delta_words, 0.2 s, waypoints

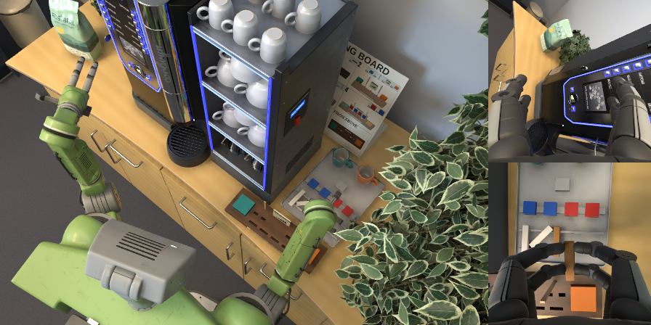R 236 1405 512, 20 92 34, 78 6 -62, 10, tips 18 -13 130, 18 13 131, -18 13 130, -18 -13 131. L -484 1053 785, -9 44 89, 46 -78 43, 126, tips 18 74 147, 18 -74 147, -18 -74 147, -18 74 147. Base. Camera 1493, -1 89 45, 100 2 0

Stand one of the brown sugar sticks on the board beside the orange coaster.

R left 11 up 18 near 10 tipaway 8 cw 1 tipright 5 close 10t500507496i500488493m500488493r500513493 L right 0 tipaway 0 B500500500
